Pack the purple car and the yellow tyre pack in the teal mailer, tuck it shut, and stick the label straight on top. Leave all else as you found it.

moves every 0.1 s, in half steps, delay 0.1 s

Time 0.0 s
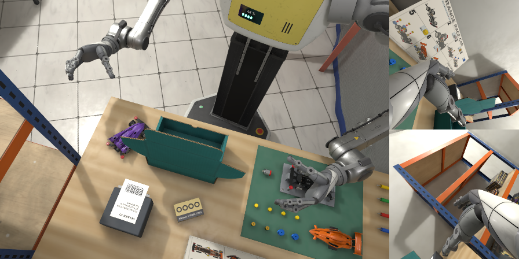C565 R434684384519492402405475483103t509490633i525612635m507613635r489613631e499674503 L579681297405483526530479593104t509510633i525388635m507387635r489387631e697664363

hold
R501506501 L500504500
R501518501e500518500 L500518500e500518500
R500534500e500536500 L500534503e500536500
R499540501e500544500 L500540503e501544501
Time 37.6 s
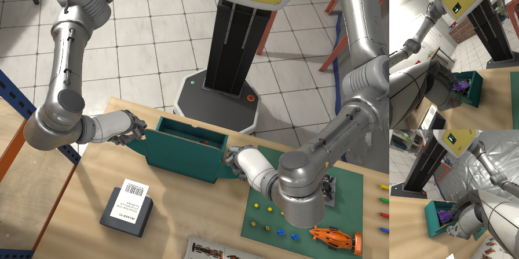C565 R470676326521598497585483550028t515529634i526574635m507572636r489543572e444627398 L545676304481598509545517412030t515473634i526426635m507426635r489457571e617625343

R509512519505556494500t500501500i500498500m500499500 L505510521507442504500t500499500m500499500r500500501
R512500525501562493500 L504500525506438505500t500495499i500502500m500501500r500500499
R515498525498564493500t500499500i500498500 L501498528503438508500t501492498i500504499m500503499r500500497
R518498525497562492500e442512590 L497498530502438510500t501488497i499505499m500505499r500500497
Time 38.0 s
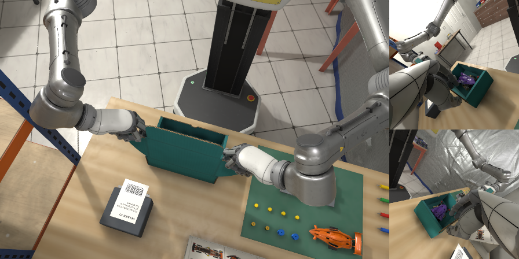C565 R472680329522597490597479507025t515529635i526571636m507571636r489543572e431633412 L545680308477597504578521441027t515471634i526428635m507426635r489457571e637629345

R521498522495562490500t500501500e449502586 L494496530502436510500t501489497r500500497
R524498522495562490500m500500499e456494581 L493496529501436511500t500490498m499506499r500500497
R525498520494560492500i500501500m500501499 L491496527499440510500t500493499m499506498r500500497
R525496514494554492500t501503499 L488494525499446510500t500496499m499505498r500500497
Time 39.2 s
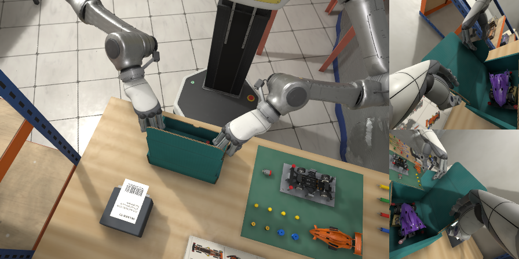C565 R486680334502593463541465416027t515529634i526572636m507572635r489543572e422655444 L536680320478593469580535549025t515470634i525429635m507428635r489456566e655658361

R521494495494540500500 L482496505494458503500
R517494496496532502500m499500500 L485496505496468502500
R508490500496514502500t500500499i500503500m499503500 L493492505497486500500t499504500i500496500m500496500
R500482503500492503500t499495500i500507500m500507500 L503484503499510499500t499508500i500493501m500492501
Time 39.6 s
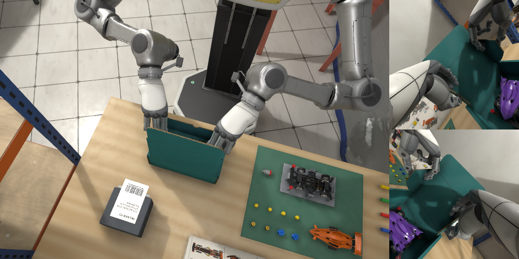C565 R489679333492592460518462409026t515529634i526572636m507572635r489543572e433670440 L533679320485591462563538567028t515472634i525428635m507428635r489456571e641670363

R492474506503472506500t498490500i500509500m500509500 L513474501500530494500t498512499i500490500m500490500
R486466509504458504500t498487500i500510500m500510500 L520466499501542493500t498512499i500490500m500490500
R472454513507450504500t498489500i500507500 L531454493504550493500t499509499m500494500
R452440514507444504500t499492499 L550442486505556494500i500497500
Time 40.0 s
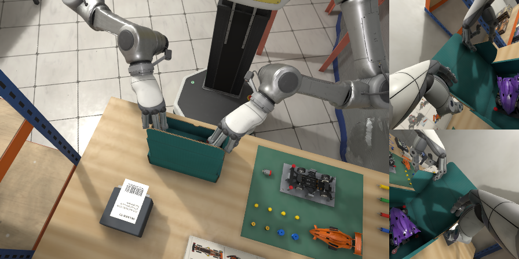C565 R487675334496592461535465413047t513519634i526582636m507582635r489543572e426661441 L534675320482592465576535554052t513485634i525417635m507417635r489456571e648662360

R445442507512460492500t500497500 L553442478514538499500t500501500
R454460491523494478500t500502500 L537460469531506507500t501496501
R466482478534518469500t501504501 L517482461546482509500e502454486
R475496471537528466500 L507498460549472509500t501496500
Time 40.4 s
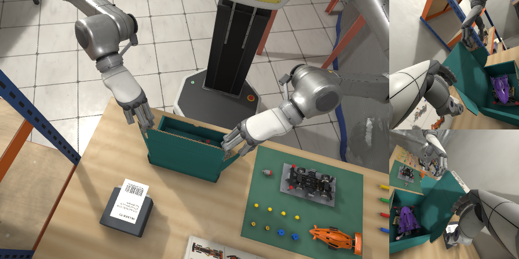C565 R477665334513596474552471419056t512513634i526585636m507585635r489543572e415635444 L543665315475596485587529540056t512487634i525414635m507415635r489456571e662640357

R477500471537532466500 L504502463549468509500t500498500
R480500474535534467500 L506500467549466509500
R481500477534532472500 L506500470544468508500
R483504480533530473500 L503502473540470507500
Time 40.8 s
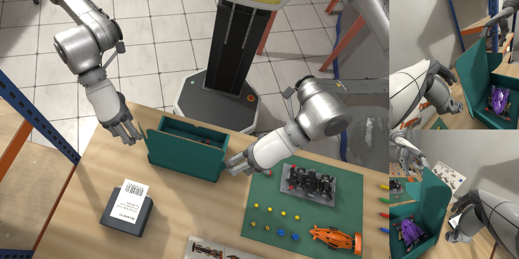C565 R473666328534594495525486404053t513516634i526585636m507585635r489543572e416633438 L544666308469594514572514568054t513484634i525414635m507415635r489456571e659637354

R492518482525524479500 L499518480533476506500
R502542486514514488500 L494542489519486503500
R510554492505506494500 L490554499507494501500
R513548498 L490550505
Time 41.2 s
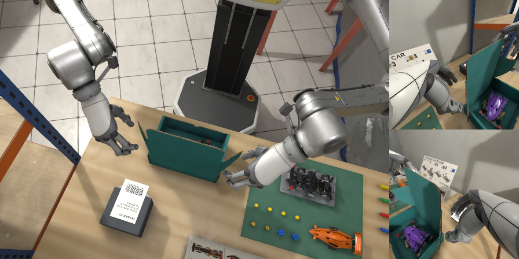C565 R472672325547588504510500400053t513516634i526585636m507585635r489543572e419635433 L542672304462588528561501579054t513484634i525414635m507415635r489456571e655640353

R510532501e508514491 L493534505500500500500
L497512506
R502502504
hold
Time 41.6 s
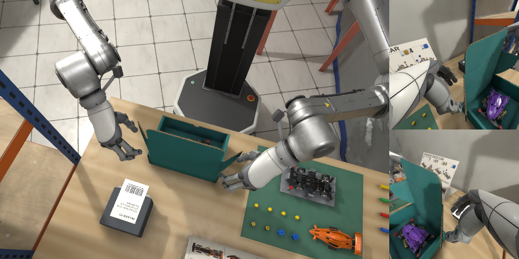C565 R474678324547588504509499400053t513516634i526585636m507585635r489543572e420638433 L541678305462588529561500579054t513484634i525414635m507415635r489456571e653644354

R501498501 L501498501
hold
hold
R501496501
hold
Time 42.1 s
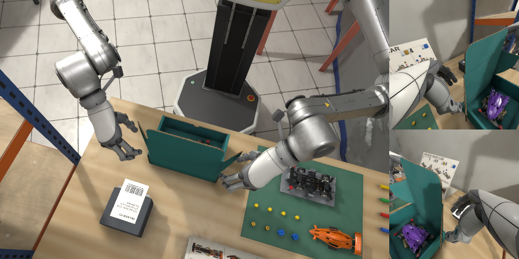C565 R474678324547588504509499400053t513516634i526585636m507585635r489543572e420638433 L541678305462588528561501579054t513484634i525414635m507415635r489456571e654644354

hold
hold
R522496509 L494496516
R540492518499502501500 L486494530499500501500
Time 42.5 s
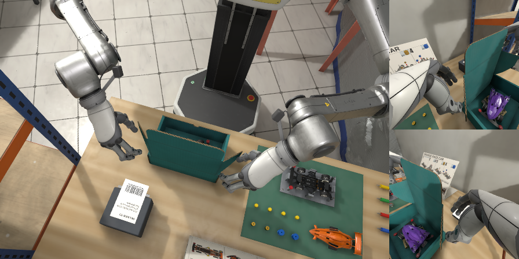C565 R474678324547588504509499400053t513516634i526585636m507585635r489543572e420638433 L541678305462588528561501579054t513484634i525414635m507415635r489456571e654644354

R549492523496502502500 L481492542496500502500
R549492526494500500500 L477492546493500502500
R547496526489500503500 L477496546489502503500
R542502528482500505500t500501499 L481502548482502505500
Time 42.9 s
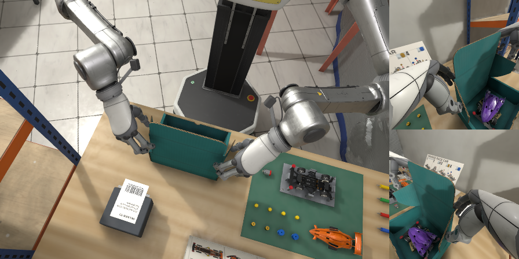C565 R484676329546589500508496400054t513515634i526585636m507585635r489543572e420640434 L536676313461589525561505579054t513485634i525414635m507415635r489456571e653647355

R534510537471500508500 L494510548472500510500t500499500
R525516547461500510500 L505518551462500512500
R519520553455500511500 L514522553455500513500
R518526552454500512500 L514526553454500515500
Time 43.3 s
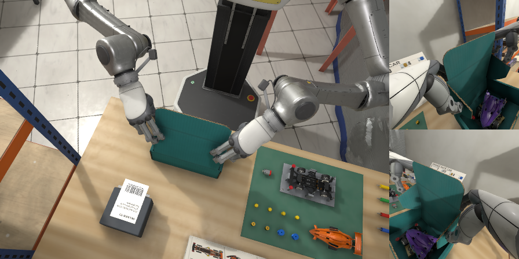C565 R489678335540590483509477403053t513516634i526585636m507585635r489543572e420650443 L535679321457590508561523576054t513485634i525414635m507415635r489456571e656658362

R515532546454500512500 L512532549454500515500t500499500
R515538540457500512500 L512538541457500515500
R512542535464500510500t500501501 L510542536465500512500e504584593
R509544532471500508500t500500501m500501500 L511544532471500508500m500499500e503568586
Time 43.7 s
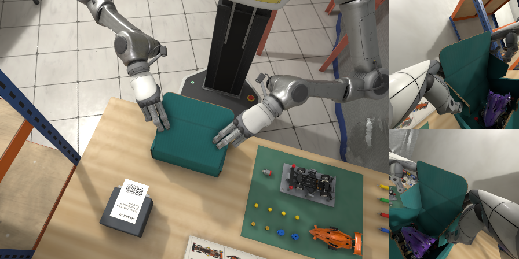C565 R492685344531581451513445418054t513516633i526586636m507585635r489543572e428672462 L538685331447581476556555561054t513484634i525413635m507415635r489456571e660679381

R507546528478500507500 L511546526478500507500
R503544524485498505500t500499500i500501500m500502500 L515542519485500505500t500498500m500502500
R494532516495490509500t499495500i500505500m500505500 L533516503t501495500i501500500m500506500
R483520506501480514500t499491500i500508500m500507500 L552488488500498497500t501492500m500509500
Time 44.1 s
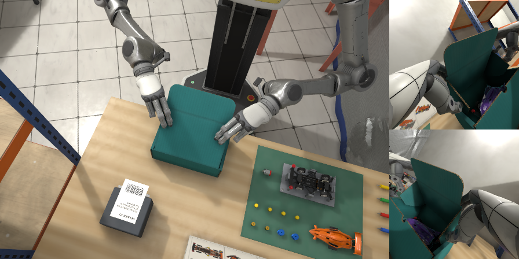C565 R493693349528575440518434427056t513515634i526588636m507587635r489543572e438686476 L541693335444574464554566552053t513483634i526413635m507415635r489456571e661691397

R479514502505470521500t499492500 L552464488509490484500t502490500m500505500
R480514501508462527500t499496500i500502500 L544452497520482469500t501497500i499500500m500505500
R489514498511456529500t500500499i500498500 L533452506522480464500t500497500m500504500
R497514492513454531500i500495500 L527458509520482464500t500501500i499501500m500501500
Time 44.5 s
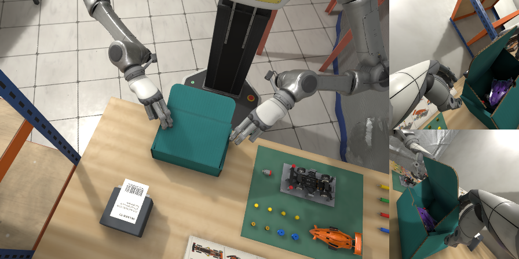C565 R490696350528581449545442432073t511507634i526600635m507593635r489543572e423667470 L551685333458584467557553563041t514475634i526413635m507423635r489456571e669681390

R505512488513454531500t500501500i500494500 L520466508516484471500t500495499i500504500m500501499r500500499
R509510487513458531500i500495500 L516474506512488478500t500499500i500503500m500501500r500501500
R511510488511462526500i501496500 L509486505506494487500t500498500i500505500r500500501
R509510490510468522500 L504494504i500507500r500500501
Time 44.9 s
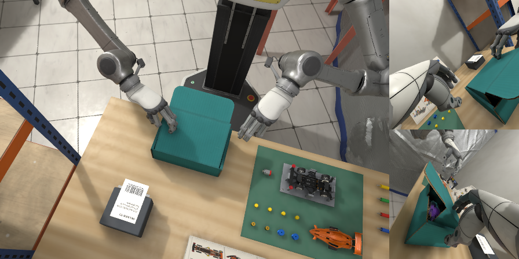C565 R491699348524590464575459448069t512508634i525595635m507593635r489543572e414634447 L556680334478593472558536573036t515473634i525416635m507425635r489457571e667670376

R507514493508476518500 Li500505500
R506522497505486513500i501498501 Li500505500
R506518500503492506500 Lt500501500i501500500
R503508503503498503500 Lt500496499i500502499m500503499r500500499
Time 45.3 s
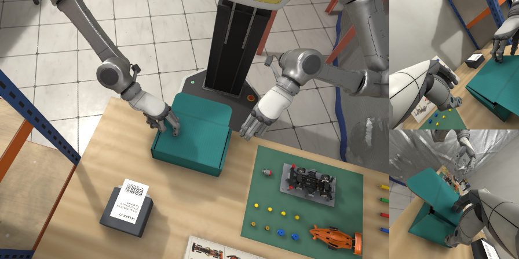C565 R492703346519594470586469459068t512508634i525592635m507593635r489543572e417619431 L556680335479594473558534573032t515472634i525423635m507426635r489457572e666669375

Ri501500500 Lt500501500i500501500m500501500
Lt500501500i500500501
Ri501501500 L500500503t500497500i500502500m500501500r500500499
R503506500 L481508515501500499500t501491499i500504499m500504499r500500497
R503510500 L458518532504500498500t500501501i500502500m500499501r500500501e451522485
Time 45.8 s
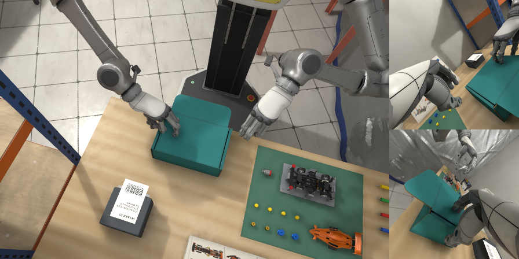C565 R492704346519594471586470459068t512508634i526592635m507593635r489543572e418618430 L556680335479594473558534573030t515472634i526424636m507427635r489457571e666669375

R501510501i500501500 L436526553506500497500t499504501m500497501e427534485
L423530570505500494500r500500502
L418528585504500496500
L419526594504500496500
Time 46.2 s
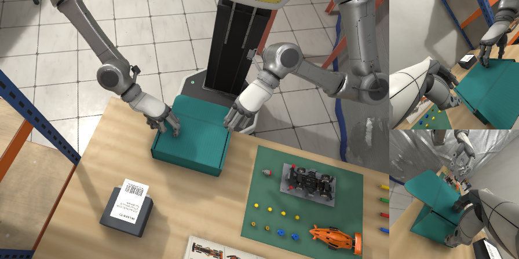C565 R492704346520594471586469460069t512508634i525594635m507593635r489543572e418619430 L546684343481595476559531575029t515471634i526426636m507427636r489457571e651676372

L422522597e389544512
L427522595504502498500e396536516
L441532576504502498500e423532525
Ri501499501 L461546551e457528529
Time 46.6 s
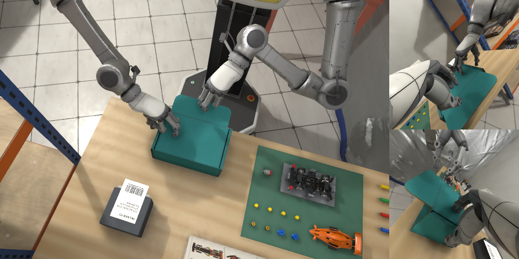C565 R492704347520594471586469460069t512508634i525594635m507593635r489543572e418619430 L526691366483596478560527575030t515472634i526426636m507426636r489457571e627687375

Ri501498501 L483556528499500501500e498522528
L498562511493500507500e528520528
L504560501484500515500e547518529
L504556496477500519500
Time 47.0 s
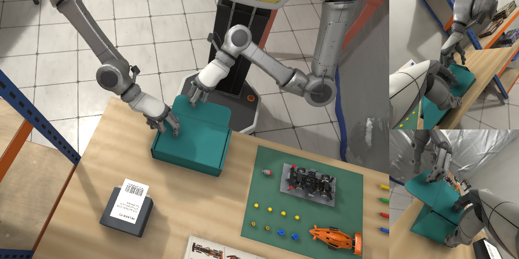C565 R492704346520594471586469460069t512508634i526594636m507593635r489543572e418619430 L520702373482596477559529575030t515472634i526426636m507426636r489457571e624692382

L501556487475500521500
L499554480475500521500m500501501
L497544476478502518500
R503510497i501498500 L497536473484502515500
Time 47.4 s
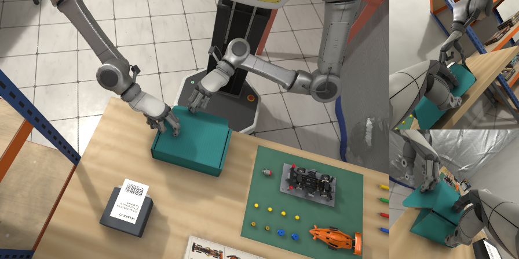C565 R492704347520593471586469460069t512508634i525594636m507593635r489543572e418619430 L519711371468586459553552567029t515472634i526426636m507428634r489457571e633696389

R501510487 L496526466492500509500m500496503e510494492
R497510476 L495520458m500494504
R494510471i502496500 L492508458m500493504
R495510473i502494500 L494506465503500500500t500501500i500499500m500490505
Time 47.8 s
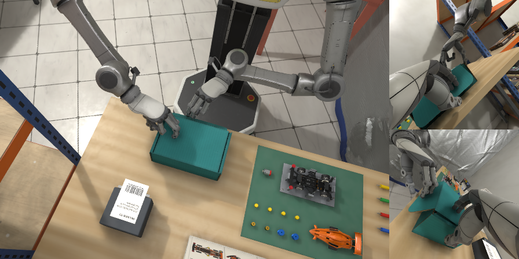C565 R491704344520593471586469459070t512508634i525597635m507593635r489543572e419619428 L518715366462579451549562561027t515472634i526427635m507432632r489457571e636696389

R496508483 L501498496495504506500t499504500i500495500m500485506
R500506492i503492501 L510484531488510513500m500483506e523500507
R499486489i502492501 L513462557481514518500m500484504e530500511
R496464475i501492501 L513444566477516522500e530496509
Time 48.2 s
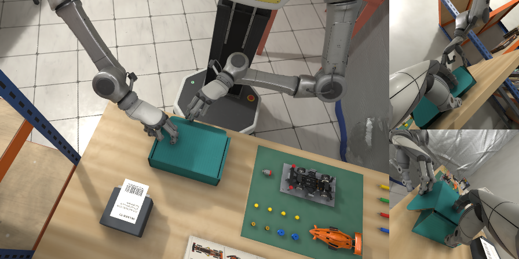C565 R490704340521594471586469460070t512508634i527597635m507594635r489543572e421618425 L517713366457575449548567557037t514475635i526423635m507421637r489457571e638695389

R492460452i499497500 L508430545478516521500m500502499e521488492
R486474438i499500500 L498426514485514516500m500507498e510480474
R486492438i498503500 L493436496489510512500m500508498e503480470
R488504451i499504500 L495450493493506507500m500505498e500482476
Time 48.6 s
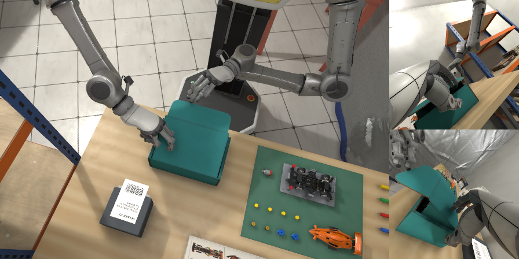C565 R488699332519594472586470459067t512508634i527589636m507594635r489543572e424610418 L518701375443561445544579542041t514476635i526422635m507416638r489457571e642694388

R495504476 L499470499496504504500
hold
hold
hold
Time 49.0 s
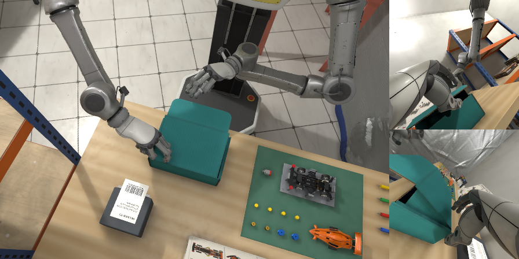C565 R486699323519594472586470459069t512508634i526593636m507594635r489543572e428610413 L516693374438556445542583537038t514476635i526422635m507423635r489457571e642691385

L501500499
hold
R501500501 L501500499
R501500501 L501500499
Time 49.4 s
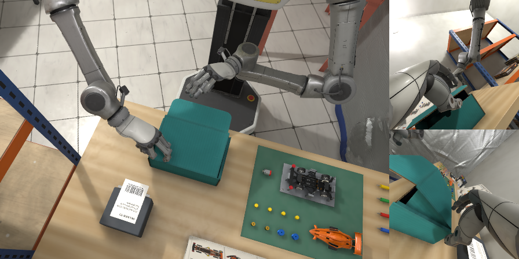C565 R486699324519594472586470459069t512508634i526593636m507594635r489543572e428610413 L516693374438556445542583537038t514476635i526422635m507423635r489457571e642691385

hold
hold
L497502476
L493504451
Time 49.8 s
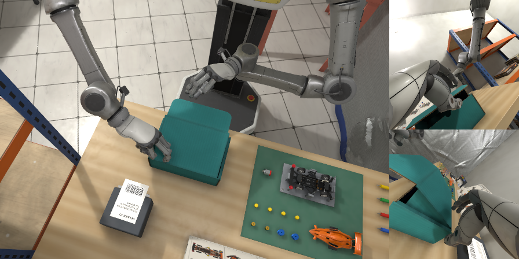C565 R486699324519594472586470459069t512508634i526593636m507594635r489543572e428611413 L516693373438556445542583537038t514476635i526422635m507423635r489457571e642691385

L490500442e499476469
L490488448e494474465
L491468462
L493450472
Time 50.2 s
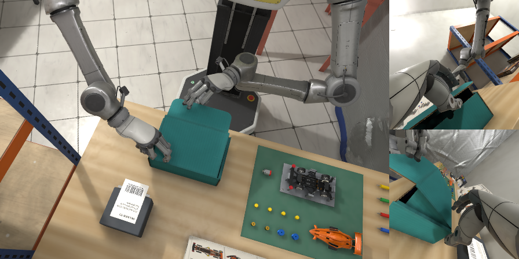C565 R486699324519594472586470459069t512508634i526593636m507594635r489543572e428611413 L514693363438556445542583537038t514476635i526422635m507423635r489457571e641687379

L495440476
L495440479e490472466
L496440480e488468465
L496442480e490470469
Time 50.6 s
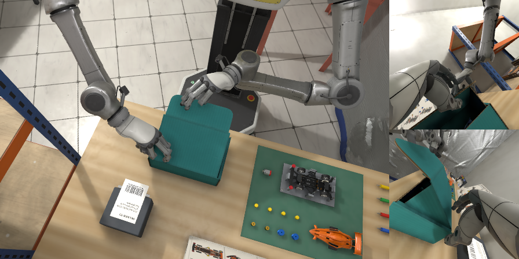C565 R486699324519594472586470459069t512508634i526593636m507594635r489543572e428611413 L512681356438556445542583537038t514476635i526422635m507423635r489457571e639682373

L496448483e490474475
R503498503 L498458493e493480480
L507474520e497496494
L516488547501500499500t500499499i500502500m500502500e500512508
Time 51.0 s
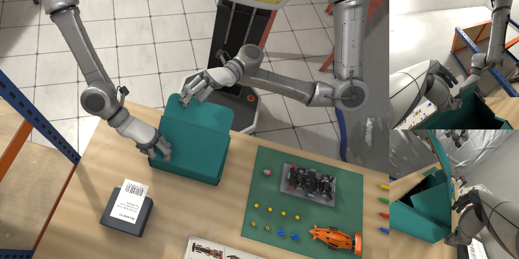C565 R486699324519594472586470459069t512508634i526593636m507594635r489543572e428611413 L511670352438556445542583537038t514477635i526422635m507423635r489457571e637676367

L521494560508498494500i500505500m500505500e495514509
L520494556516498485500i500508500m500508500
L514496535526496472500t500501500i500510500m500510500
L509496511534496463500i500505500m500505500e453466463
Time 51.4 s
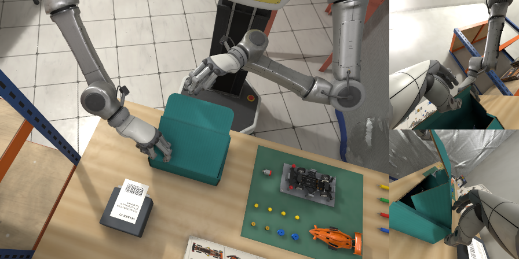C565 R486699324519594471586470459069t512508634i526594636m507594635r489543572e428611414 L515669363441563448546578542032t514476634i526427636m507428635r489457571e635679369

L506498503539496460500i500502500m500501500e445452453
L507498501538494459500t500495499i500502499m500501499r500500499
Ri500500499 L506496503536494460500t500499500i500502500m500502500r500499500
L506496503535496462500t501496500i500502500r500500501
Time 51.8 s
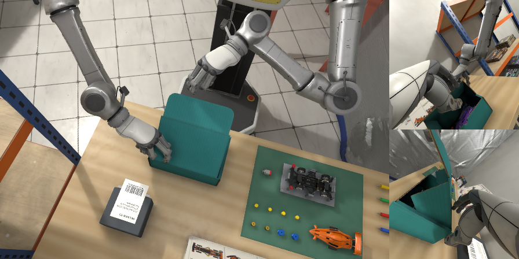C565 R486699324519594472586470459069t512508634i526594636m507594635r489543572e428611413 L517670365461585465561553559028t514477634i526432636m507433635r489457571e625671361

L506496503530496467500t501495501r500500501e456456474
L506496503524496473500t501491501
Ri500500501 L504498501519498479500t500498500i500501500m500501500r500500499
L504498501515498484500t500495498i500503499m500503499r500500498
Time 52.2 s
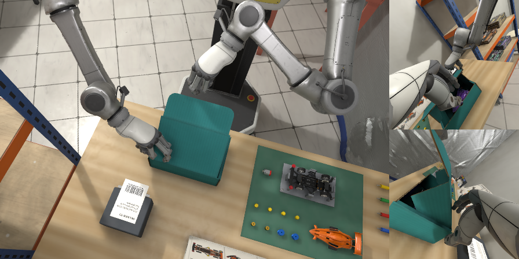C565 R486699324519594472586470459069t512508634i526594635m507594635r489543572e428611414 L519671366488599488569517571018t515469634i526435635m507435635r489456572e615663355

L504498501t500497500i500500501m501500500r500500499
Lt500497500i499500500m500501500
L501498501500500500500t500495499i499502499m500502499r500500499
Lt500500501i500499499m500499500r500500501
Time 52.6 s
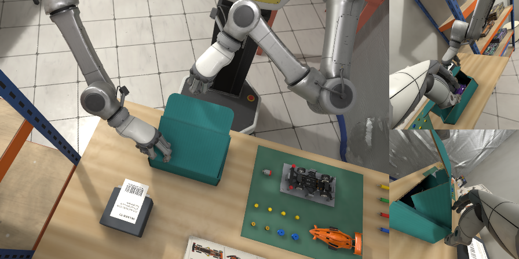C565 R486699324519594472586470459069t512508634i526594636m507594635r489543572e428611414 L519671366495600495569507572013t516465634i525436636m507436635r489456571e612661354

Lt500500501i501498501
Li501498501
hold
L504498504
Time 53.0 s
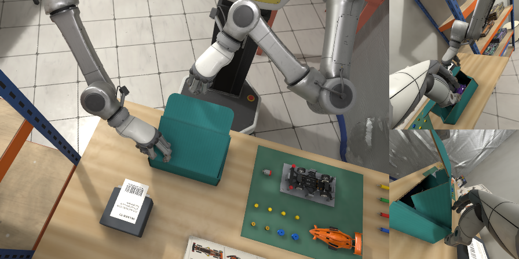C565 R486699324519594472586470459069t512508634i526594636m507594635r489543572e428611414 L519671366495600495569507572013t516464635i526435636m507435635r489456571e612661354

Ri500500499 L506498505
L504498504
hold
hold
R504504496i500500501 L497504494
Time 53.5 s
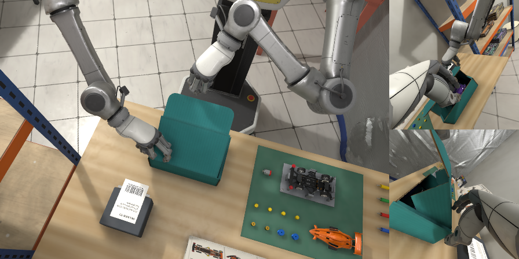C565 R486699324519594472586470459069t512508634i526594635m507594635r489543572e428611414 L519671366495600495569507572013t516464635i526435635m507435635r489456571e612661354

R505510488 L492510488497500503500
R504508490 L494522492491500510500
L503532500481500518500
L507538507476500524500
